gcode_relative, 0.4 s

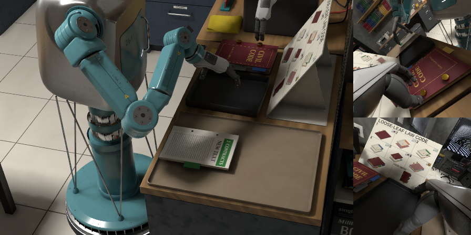R 443 -20 104, 1 33 -94, 100 -4 0, 96, tips 15 -12 123, 21 106 124, 4 106 125. L 513 327 83, 0 0 -100, -7 100 0, 37, tips 15 -21 124, 24 -73 125, 6 -73 125. Base. Camera 806 -1446 1143, -27 73 -63, 95 30 -5

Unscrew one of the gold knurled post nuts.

T2 G91 G1 X0.5 Y-1.5 Z-2.6 A-0.5 B0.0 C-40.8 S37.7
